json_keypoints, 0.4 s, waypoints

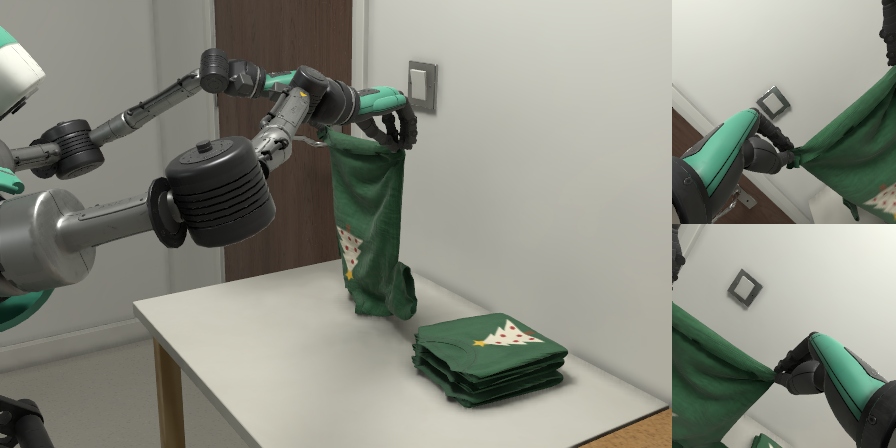R 714 -120 339, 59 8 -81, 80 13 59, 0, tips 15 41 125, 22 52 126, 4 49 125, -13 47 122, -28 49 109. L 719 111 336, 57 -13 -81, -79 19 -58, 0, tips 15 -37 125, 21 -51 126, 7 -52 127, -12 -47 122, -28 -49 109. Base. Camera -24 -1119 593, 51 81 -30, 85 -53 1
{"right": {"points": [643.3, -129.9, 435.9, 705.7, -121.3, 333.3, 721.6, -118.8, 345.1], "thumb": [15.3, 40.9, 124.9], "index": [21.8, 51.7, 126.1], "middle": [3.5, 48.5, 124.9], "ring": [-12.9, 47.1, 121.7], "little": [-27.7, 48.9, 109.4]}, "left": {"points": [650.6, 127.1, 433.7, 710.9, 113.3, 330.4, 726.7, 109.5, 342.1], "thumb": [15.0, -36.8, 125.1], "index": [21.4, -51.0, 125.8], "middle": [6.7, -52.4, 126.8], "ring": [-12.3, -47.3, 121.5], "little": [-28.0, -48.7, 109.2]}, "base": [0.0, 0.0, 0.000]}

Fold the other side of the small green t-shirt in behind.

{"right": {"points": [649.8, -127.7, 469.6, 719.8, -119.0, 372.0, 734.9, -116.3, 385.1], "thumb": [20.1, 77.2, 105.6], "index": [19.2, 29.7, 115.7], "middle": [4.8, 40.1, 120.4], "ring": [-12.9, 47.6, 121.7], "little": [-27.6, 48.8, 109.4]}, "left": {"points": [656.5, 131.8, 468.4, 723.7, 115.9, 369.7, 738.7, 112.6, 382.5], "thumb": [19.6, -74.1, 106.4], "index": [18.7, -29.2, 115.9], "middle": [5.2, -40.2, 120.1], "ring": [-12.3, -48.0, 121.5], "little": [-27.9, -48.6, 109.3]}, "base": [0.2, 0.3, 0.000]}
